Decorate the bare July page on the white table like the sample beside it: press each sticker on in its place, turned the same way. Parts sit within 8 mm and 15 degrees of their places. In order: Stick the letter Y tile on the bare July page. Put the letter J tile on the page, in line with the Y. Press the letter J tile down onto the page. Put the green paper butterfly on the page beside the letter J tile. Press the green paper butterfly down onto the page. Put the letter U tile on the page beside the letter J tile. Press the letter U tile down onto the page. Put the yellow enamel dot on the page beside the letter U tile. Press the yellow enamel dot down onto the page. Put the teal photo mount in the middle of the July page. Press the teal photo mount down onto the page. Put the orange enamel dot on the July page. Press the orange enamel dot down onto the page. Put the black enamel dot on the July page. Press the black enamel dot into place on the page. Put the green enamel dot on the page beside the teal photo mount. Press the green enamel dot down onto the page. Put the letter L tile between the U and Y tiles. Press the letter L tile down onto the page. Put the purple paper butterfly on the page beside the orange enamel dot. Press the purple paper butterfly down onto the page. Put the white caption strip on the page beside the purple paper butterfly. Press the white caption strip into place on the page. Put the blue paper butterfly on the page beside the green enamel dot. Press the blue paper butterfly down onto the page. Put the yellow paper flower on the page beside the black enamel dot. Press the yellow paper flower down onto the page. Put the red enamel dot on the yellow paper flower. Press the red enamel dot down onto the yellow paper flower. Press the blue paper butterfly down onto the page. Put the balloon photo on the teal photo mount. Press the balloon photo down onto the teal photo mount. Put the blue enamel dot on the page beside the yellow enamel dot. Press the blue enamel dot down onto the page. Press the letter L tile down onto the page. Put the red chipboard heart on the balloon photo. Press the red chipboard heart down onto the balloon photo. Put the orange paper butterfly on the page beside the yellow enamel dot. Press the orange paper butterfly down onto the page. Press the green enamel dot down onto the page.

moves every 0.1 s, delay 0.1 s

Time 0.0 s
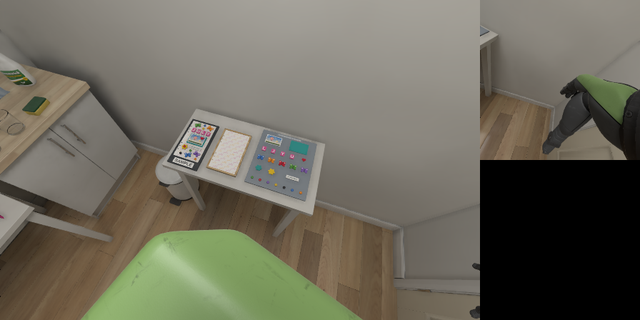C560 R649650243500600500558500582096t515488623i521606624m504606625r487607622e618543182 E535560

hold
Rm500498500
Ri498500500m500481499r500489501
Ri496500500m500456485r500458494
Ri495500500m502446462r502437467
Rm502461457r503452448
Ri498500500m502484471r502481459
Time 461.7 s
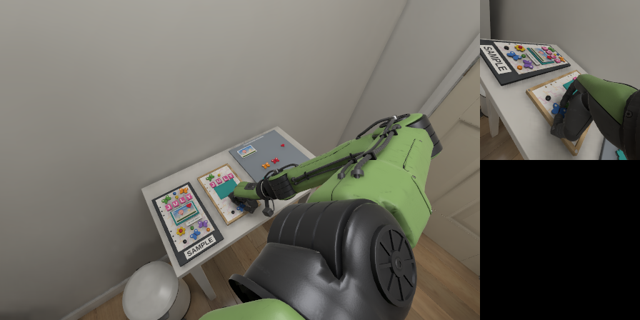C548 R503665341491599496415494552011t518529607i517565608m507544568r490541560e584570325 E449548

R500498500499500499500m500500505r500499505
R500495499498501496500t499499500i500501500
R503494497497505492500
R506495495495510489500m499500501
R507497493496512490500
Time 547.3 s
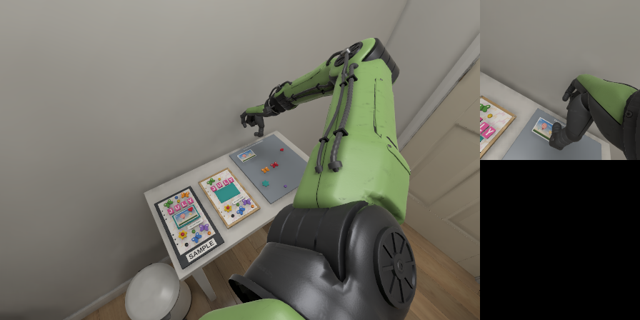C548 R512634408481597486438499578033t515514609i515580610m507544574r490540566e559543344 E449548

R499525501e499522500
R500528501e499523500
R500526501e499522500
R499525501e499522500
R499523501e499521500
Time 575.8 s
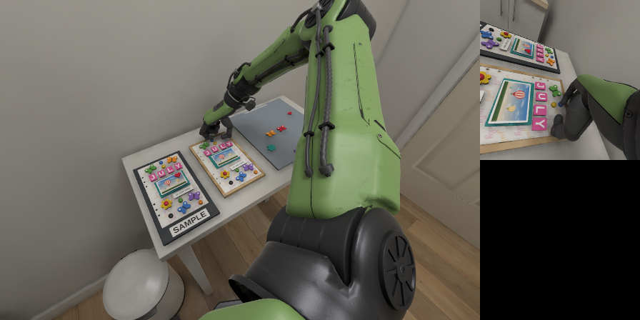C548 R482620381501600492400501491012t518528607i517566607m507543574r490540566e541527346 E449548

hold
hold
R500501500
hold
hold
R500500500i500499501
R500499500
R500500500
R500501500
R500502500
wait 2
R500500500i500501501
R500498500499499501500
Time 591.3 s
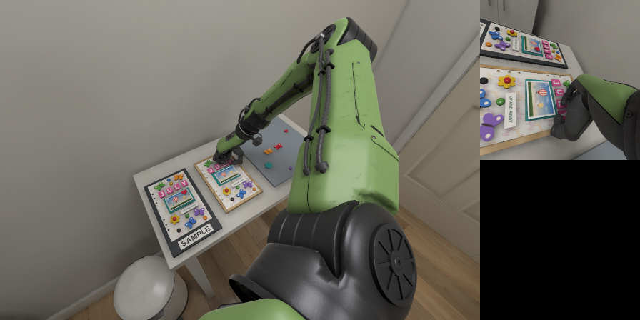C548 R492643373506600493400506505012t518528607i518565607m507543574r490540566e547537347 E449548

R500498500499500502500
R500498500
hold
R500501500500500499500
R500503500501500498500
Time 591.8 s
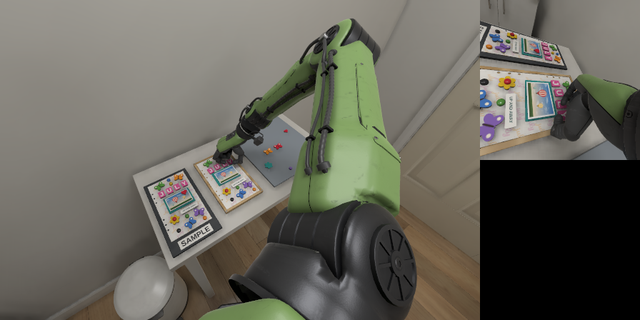C548 R492642372504600492400505505012t518528607i517566608m507543574r490540566e548538347 E449548

R500503500501500498500
R500501499
R500499499499500501500i500501500
R501498500499500502500
hold
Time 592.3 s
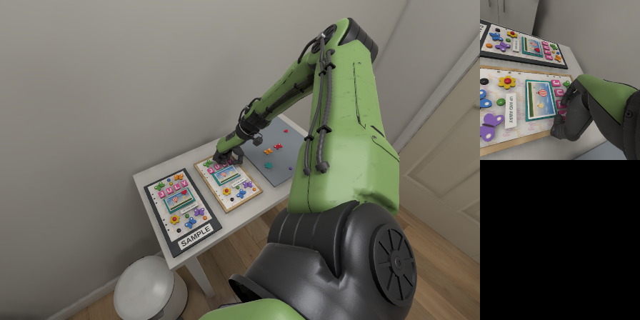C548 R492642372505600492400505505012t518528607i517566608m507543574r490540566e548538347 E449548

hold
R499501499500500499500
R499503499501500498500
hold
Ri500500501
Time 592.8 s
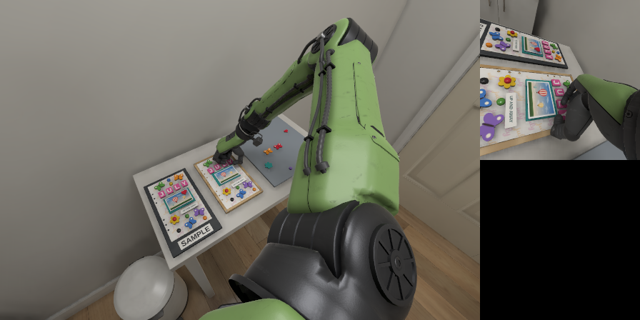C548 R492643372506600493400506505012t518528607i518566607m507543574r490540566e547537347 E449548

R501499500499500501500
R500497500499500502500
R500497500499500502500
R500497500
R500496500499499502500
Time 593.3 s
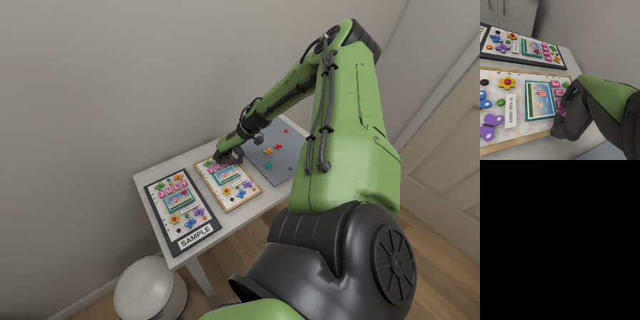C548 R492642372503600491400504505012t518528607i517566608m507543574r490540566e549538347 E449548

R500494500498498502500
hold
hold
hold
R500497500
R500492500e500492500
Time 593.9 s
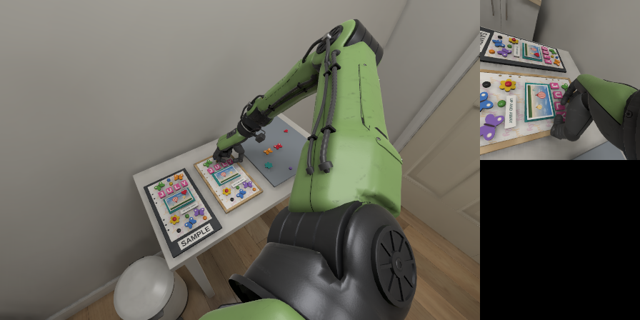C548 R492640372502599489400502503012t518528607i517566608m507543574r490540566e549537347 E449548

R500487500e500488500
R500488499e500488500
R500493499
hold
hold
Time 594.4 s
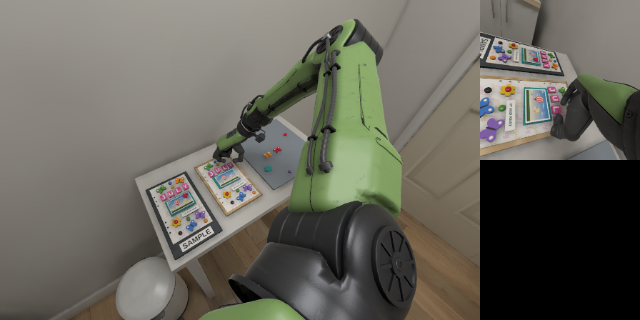C548 R492640372502599489400502503012t518528607i517566608m507543574r490540566e549538347 E449548

hold
hold
R505500505t499496500i499504500
R510501510t498490500i499510499
R510502510501501500500
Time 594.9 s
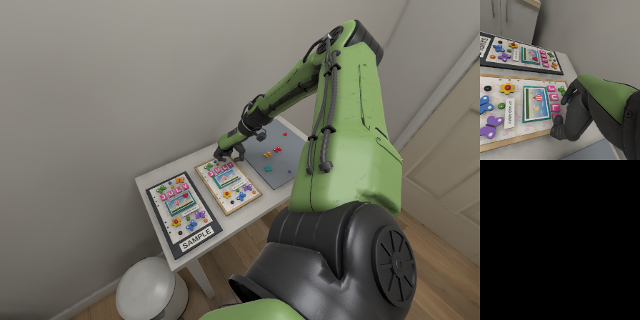C548 R493640374502599489400502503016t517525607i517569608m507543574r490540566e550538347 E449548

R507502507t500498500i500502500
R504501503t499494503i498506504
Rt499490511i498514516
Rt499484516i499516516
Rt499488513
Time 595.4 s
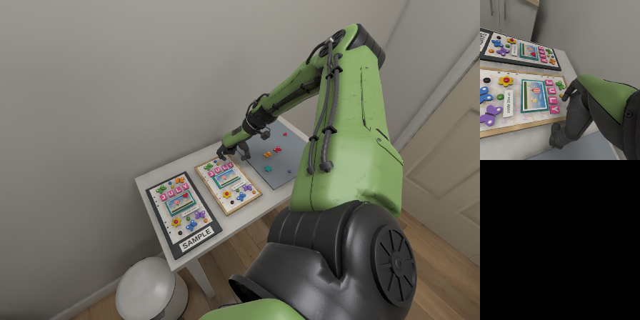C548 R496641376502600490400502504039t515511615i514587620m507543574r490540566e551539346 E449548

Rt502493506
Rt502499501
Rt501499500
Rt499499500
hold
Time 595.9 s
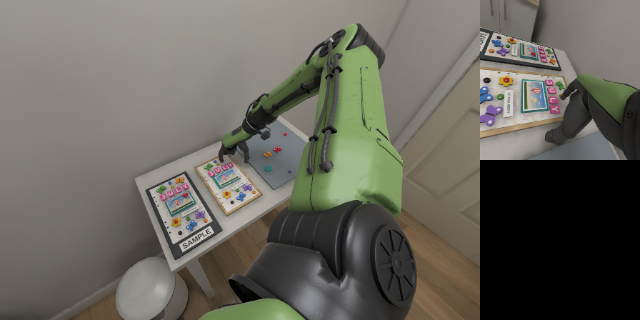C548 R496641376502600490400502504052t515501624i515592625m507543574r490540566e551539346 E449548

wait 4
R500503500502501499500
R500506499503501498500
R500506499503501498500
R500504499502502499500
R500502499
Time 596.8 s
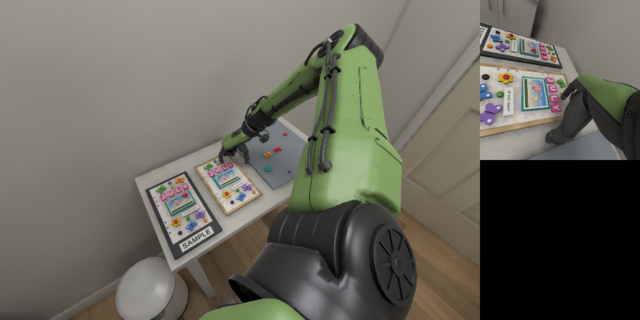C548 R496643376504600493400504505052t515501624i515592625m507543574r490540566e550539347 E449548

hold
R500500499
R501500498500499500500
hold
hold
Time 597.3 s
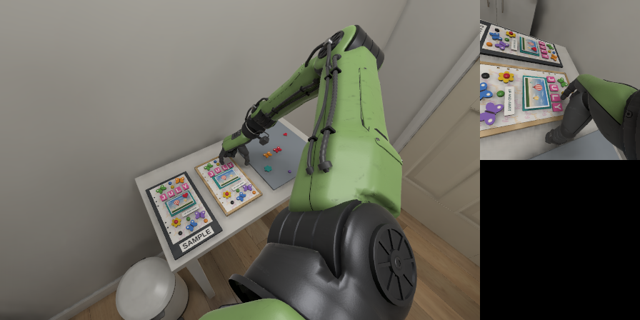C548 R496644376504600494400504505052t515501624i515592625m507543574r490540566e551540346 E449548

hold
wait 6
R500500499499500501500
hold
hold
hold
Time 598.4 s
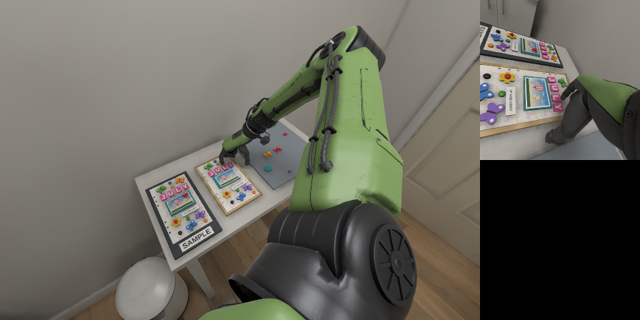C548 R496643376503600493400503505052t515501624i515592625m507543574r490540566e551540346 E449548

hold
hold
hold
R501500499500499500500
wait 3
R499500500
R499499501501501499500i500500501
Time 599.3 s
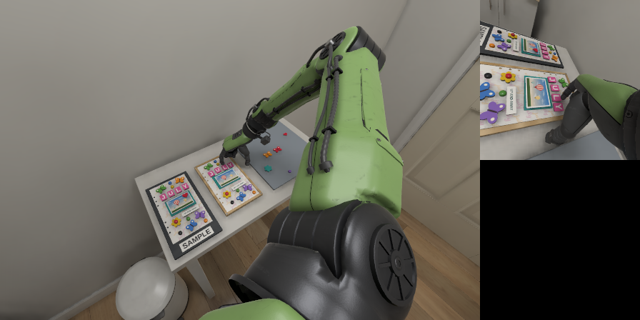C548 R497644375503600493400503504052t515501624i515592625m507543574r490540566e552540346 E449548

R499498502
R499497501500499501500
R500496501499498502500
R501495501498498502500
R500496500i500500499
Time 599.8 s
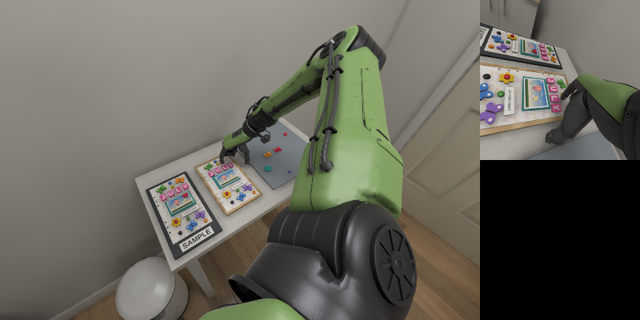C548 R496642376502600493400502503052t515501624i515592626m507543574r490540566e552540346 E449548

hold
hold
R500500500
R501499501t500502500i500496497
R503495504499499501500t500507495i501487483
R507490508497499502500t500511487i501487483
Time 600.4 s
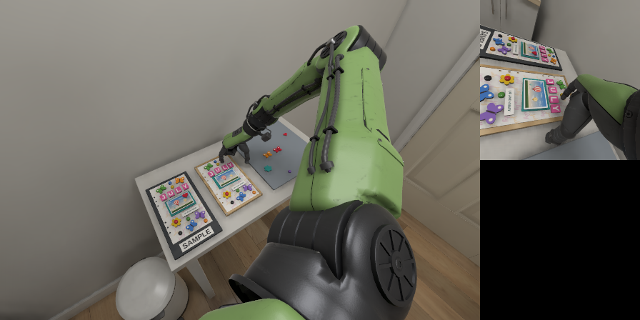C548 R496641376501600492400501503051t515502624i515591624m507543574r490540566e552540346 E449548

R514484515496499503500t500511483i501490488
R521480521496499504500t501509487i501490497
R528477526497499504500t501511494
R533477527498500503500t501510498
R535478527500501502500t500504500i500496500
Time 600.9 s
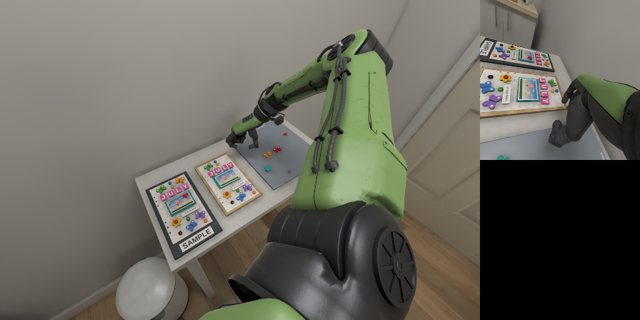C548 R505633386495599486400495501023t516519607i517570608m507543574r490540566e555541345 E449548

R535479527502502501500
R535480527504502501500t500499500
R536481526505503500500t501503500
R537482525506504499500
R538483525508505498500t500501499i500499499
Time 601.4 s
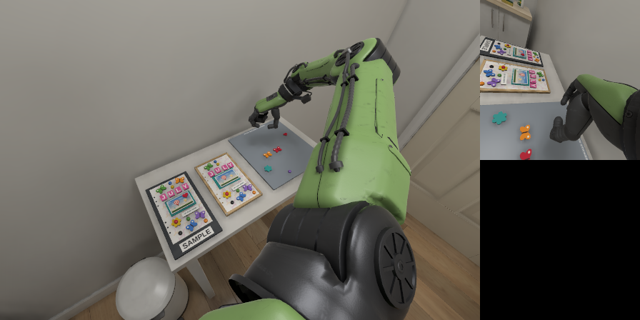C548 R527620402492599492400492505015t517525607i517566608m507543574r490540566e560545344 E449548

R538486525509506497500t500502499i501496499m500500498r500500499
R538488525510506496500t500501500i500501500m499500500r500500501
R535491523511506495500i500502501
R531495520510507495500m500500501r500500501
R524501515508506496500
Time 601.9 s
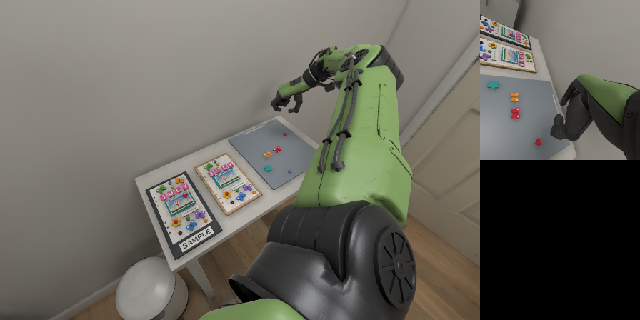C548 R547613415498599510401497515013t517527606i518567608m506543574r490540566e562547343 E449548

R515504510506504496500
R507503505
hold
hold
hold
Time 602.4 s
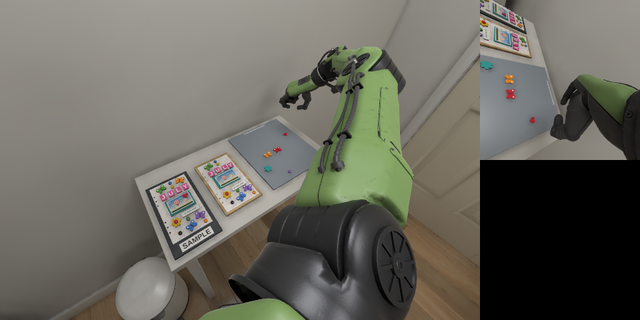C548 R553614419503599517402500519013t517527607i518567608m506543574r490540566e563548342 E449548

R500502500
R500507500e500507500
R500514500e500515500
R500521501e500521500
R499526501e501523500
R499528500e501524499
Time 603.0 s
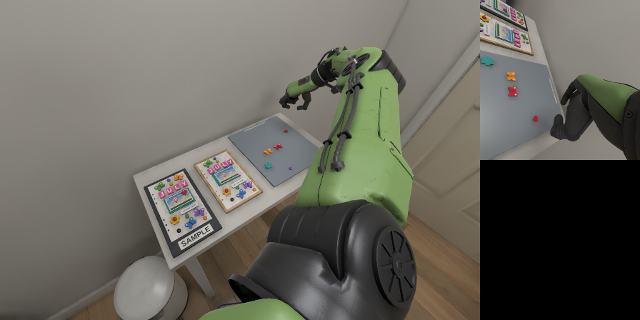C548 R553615419503598517402500520013t517527607i518567608m506543574r490540566e563549342 E449548

R500525500e501523499
R500523500e501522500
R500522501e500522500
R500522501e500522500
R500521501e500522500
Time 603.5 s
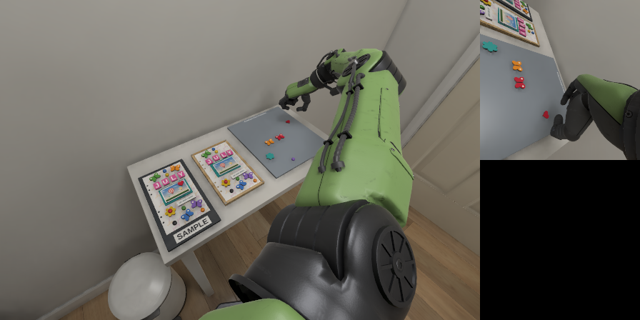C548 R553616419503598517402500520013t517527607i518567608m506543574r490540566e563550342 E449548

R500520500e500522500
R500516500e499521501
R500509501e500512500
hold
hold
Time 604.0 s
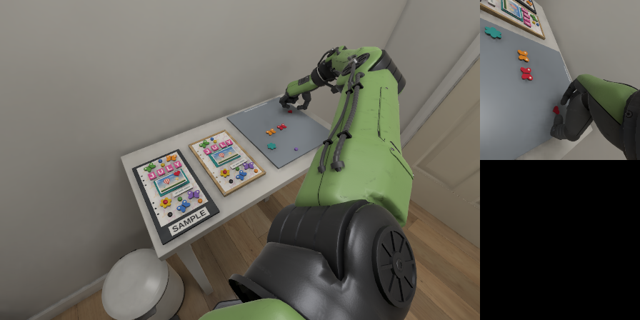C548 R553614419503599517402500519013t517527607i518567608m506543574r490540566e563548342 E449548

R500500499500500500500
hold
hold
R495506501501501500500
R491512501
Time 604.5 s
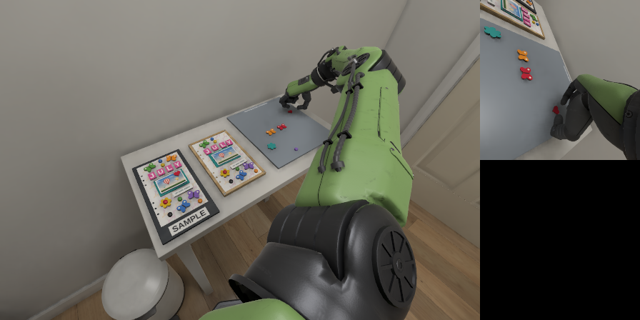C548 R553614419503598517402500519013t517527607i518567608m506543574r490540566e563548342 E449548

R493512500501501499500
R498509500
R500505500501500500500
R500503500501500500500
R500502500
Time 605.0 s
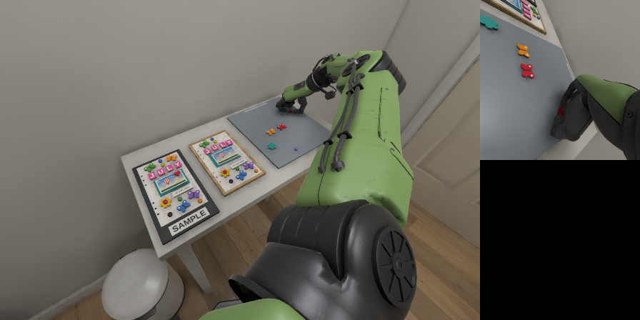C548 R551619420504598519402500521013t517527607i518567608m506543574r490540566e563548342 E449548

hold
hold
Rt500504500i500496500
Rt500505500i500495500
hold
Ri500496501
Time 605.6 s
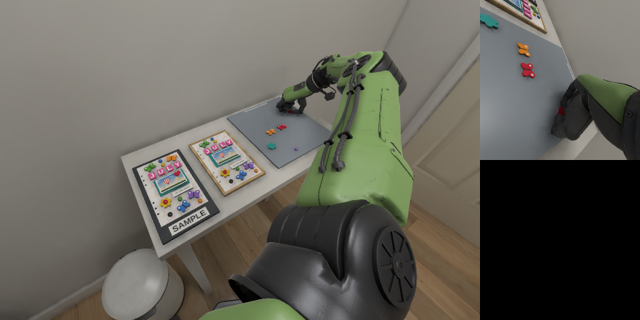C548 R551620420504598519402500521007t517531607i518563607m506543574r490540566e564549342 E449548

Rt500498500i500496501
Rt500497500i500496501
Rt500499500i500499500
Rt501504498i501497498m500500499r500500499
Rt501507497i501495497m500500497r500500497
Rt501508496i501493496
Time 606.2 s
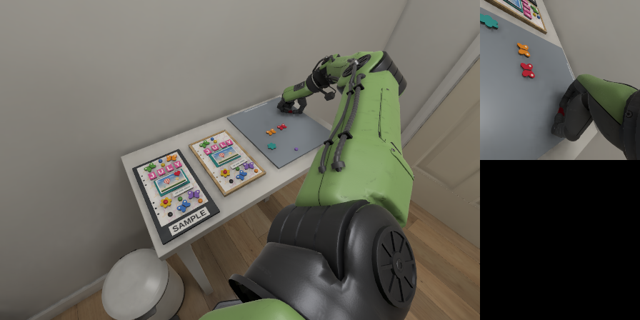C548 R551620420504598519402500521005t518532606i518559607m506543573r490540566e563549342 E449548

Rm500500497r500500497
Rt501508497i502491496m500500497r500500497
Rm500500497r500500497
Rt500507497m500500497r500500497
hold
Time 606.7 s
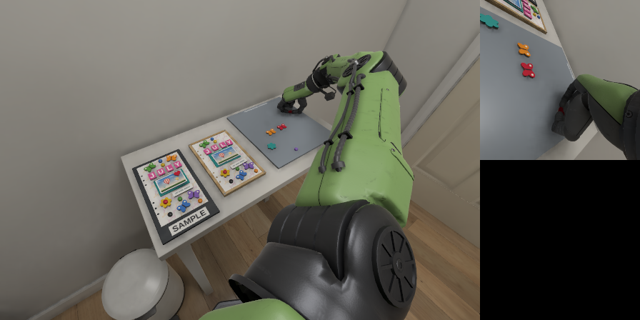C548 R551620420504598519402500521004t518533606i519560608m506543569r490541561e564549342 E449548

Rm500500497r500501497
R500497500e501496500
R500491500e501490500
R499484500m500501498r500501499e500483500
R499477499e500479500
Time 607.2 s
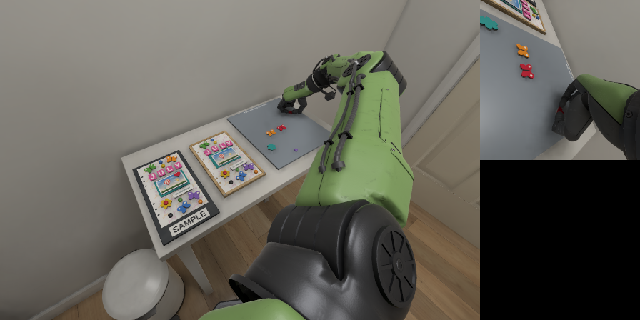C548 R551620420504598519402500521004t517533607i519559608m506543565r490541557e563549342 E449548

R499472499e499477500
R500473500e499477500
R500476500e500478500
R500479499e500478500
R500478499e500478500
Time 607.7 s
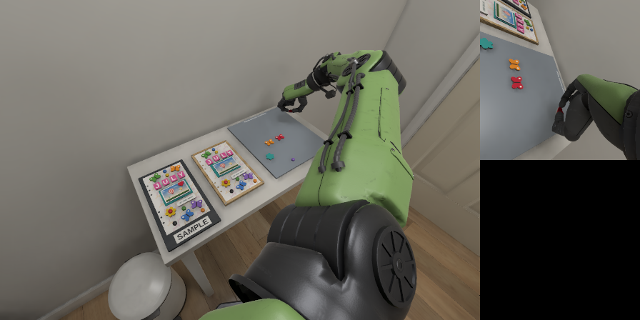C548 R551618420504598519402500521004t517533607i519559608m506544563r490542557e563547342 E449548

R500478499e500478500
R499477499e500478500
R499477499e500478500
R500477499e500478500
R500481499e501479499
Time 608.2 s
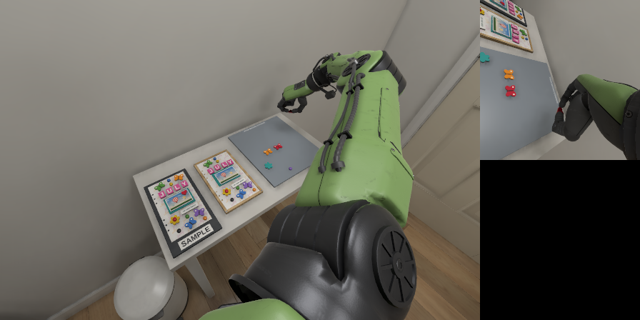C548 R551619420504598519402500521004t517533607i519559608m506544563r490542557e563547342 E449548

R500488499e502484499
R500495500
hold
hold
hold
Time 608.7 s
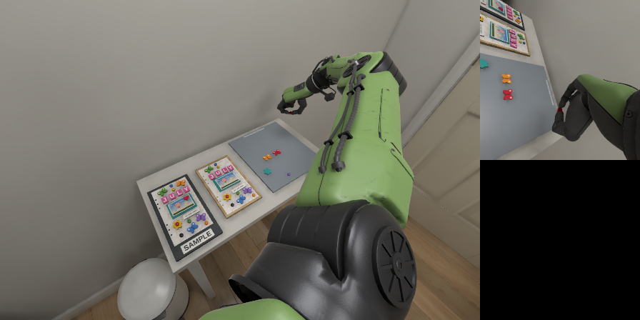C548 R551620420504598519402500521004t517533607i519559608m506544563r490542557e564549342 E449548

hold
R496496496498499502500
R491495492496497503500
R482497487494495505500
R474501481492494506500
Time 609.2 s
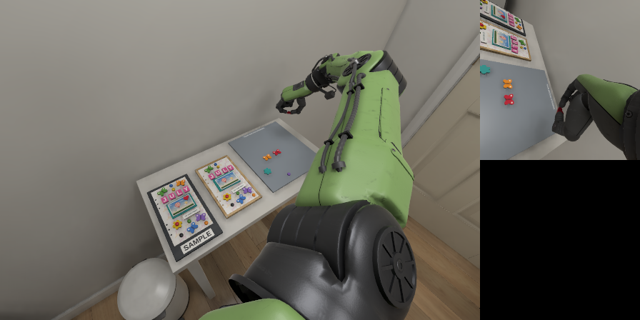C548 R548619418501599516402498518004t517533607i519559608m506544563r490542557e563548342 E449548

R467507478492494506500
R464512476493494506500
R463516475494495505500
R463518475495496504500t502508496m500501499r500501499
R463519476497498503500
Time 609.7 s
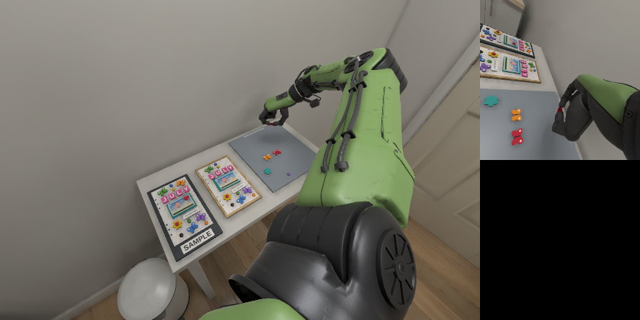C548 R527626404489599501401489508004t518533607i519559608m506545563r490543556e563547342 E449548

R463519476498499503500
R464520475
R465521475502500501500
R465522474503502500500
R466521472505503499500
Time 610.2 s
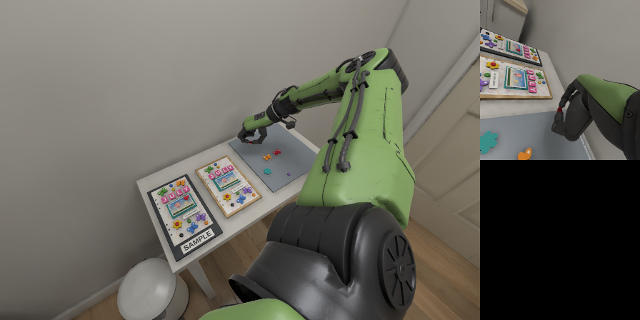C548 R509636391487599501401487507005t518533607i519559608m506545562r490543556e564547342 E449548

R470519472506504498500
R473516473507505497500
R478513474508506496500
R483511475509506495500
R489508476510506495500
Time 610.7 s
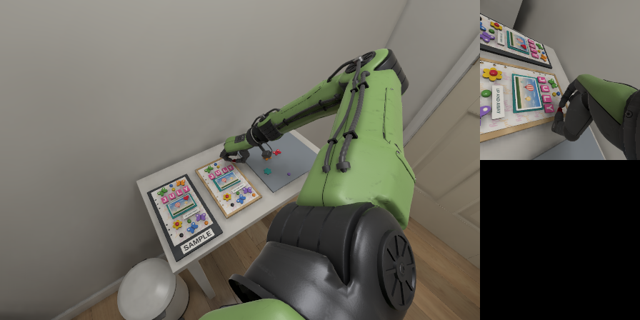C548 R494646376494599515402492516005t518533607i519559608m506545562r490543556e564547342 E449548

R493505477510507495500
R497502481508506495500
R500501485506505495500
R501500490505503496500
R501501494
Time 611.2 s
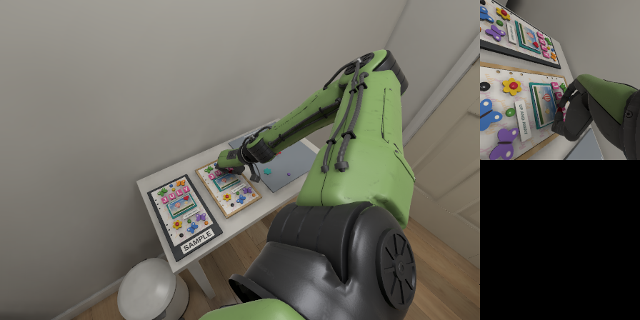C548 R493648367505595529403498524005t518533607i519559608m506545562r490543556e564548342 E449548

R501503498497499500500
R501506501492496501500
R500505502491496500500
R499503501493497498500t501506497i501494497
Rt500502499i500498499
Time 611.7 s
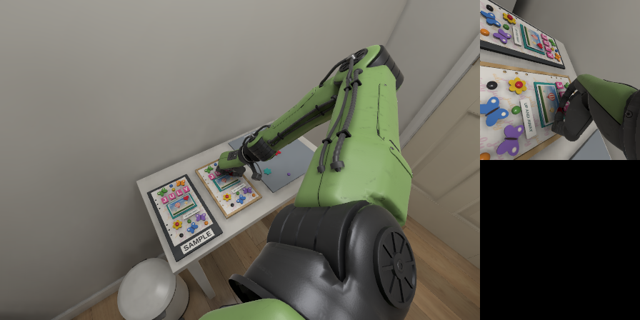C548 R493650366504598520402500520005t518533607i519559608m506545562r490543556e561546343 E449548

Rt500499500i500501500
R500500500499500500500t500497500i500502500
Rt500496501i500504500
Rt500498500i499505500m500499505r500498504
Rm500498507r500499505
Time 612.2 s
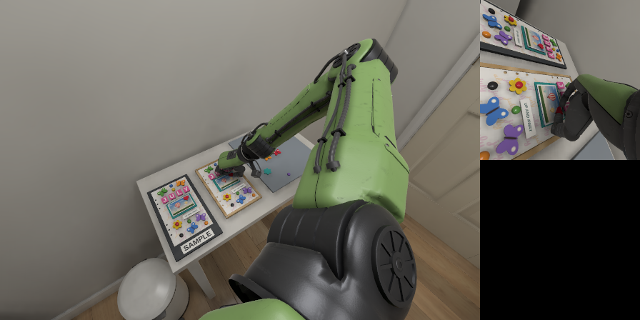C548 R493650366505598518402502519010t518529607i519562608m506545563r490543556e558544344 E449548

Rm500498507r500499505
R500500500501500501500t499500499i499500500m500500506r500499505
R500498499505502501500m500500505r500499505
R500496499508504501500r500499504
R500496499506503501500
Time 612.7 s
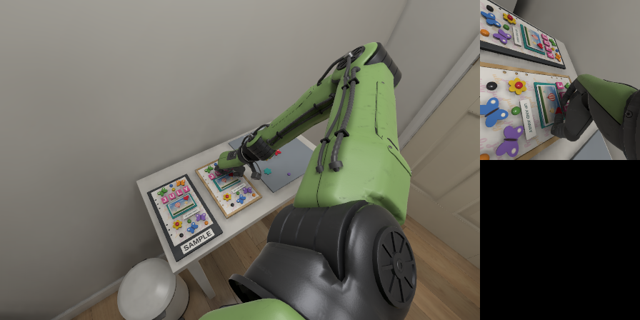C548 R493649366505597524403499522010t517529606i518564608m506543574r490541565e562546343 E449548

hold
hold
hold
R500498500
R500492500e500492500
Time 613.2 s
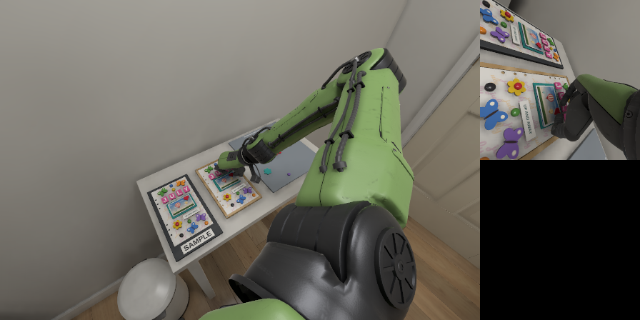C548 R493649366504597526403498523010t517529606i518564608m506543574r490540566e563547342 E449548

R500487500e500487500
R500487499e500487500
R500493499e500493500
hold
hold
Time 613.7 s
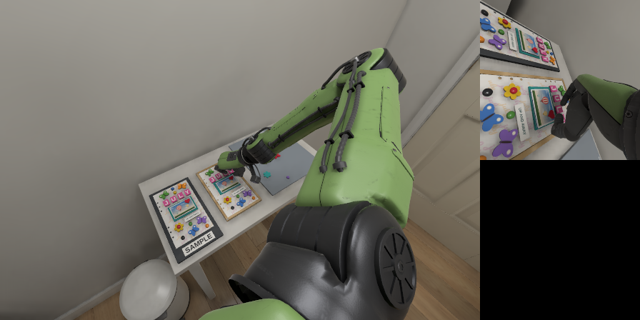C548 R493649366505597526403498523010t517529606i518564608m506543574r490540566e563547342 E449548

R500500500
hold
Rt500499500i500502500
R500499500500502500500
R501500500499505501500i500501500
R501500499497508502500
